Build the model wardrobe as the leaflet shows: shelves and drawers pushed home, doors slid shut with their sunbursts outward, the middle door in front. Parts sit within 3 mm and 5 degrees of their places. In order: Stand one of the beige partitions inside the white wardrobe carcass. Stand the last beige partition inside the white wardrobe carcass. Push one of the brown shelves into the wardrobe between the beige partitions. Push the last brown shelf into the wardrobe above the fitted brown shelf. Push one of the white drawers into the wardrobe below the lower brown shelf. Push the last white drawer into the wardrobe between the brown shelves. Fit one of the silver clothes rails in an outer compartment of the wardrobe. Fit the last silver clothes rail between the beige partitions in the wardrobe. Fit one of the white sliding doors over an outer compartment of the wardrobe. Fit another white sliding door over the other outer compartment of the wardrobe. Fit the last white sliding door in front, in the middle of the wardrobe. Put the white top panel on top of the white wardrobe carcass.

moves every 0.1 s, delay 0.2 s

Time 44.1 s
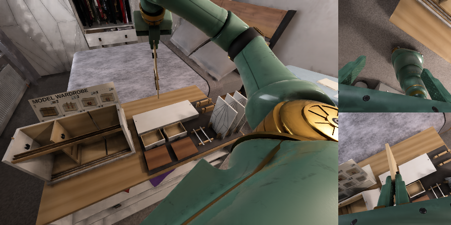C546 R486547382491583554599500515006e555535348 L390591249501600499574500567110e377540178 E457546

hold
hold
B501506505
B502518514
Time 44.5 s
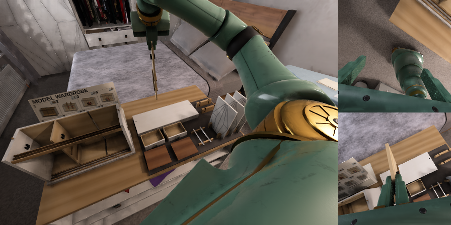C546 R485548381491584554599501515006e554534348 L390591249501600500574500567110e377540178 E457546

B504530523
B505541531
B505549538
B505553542
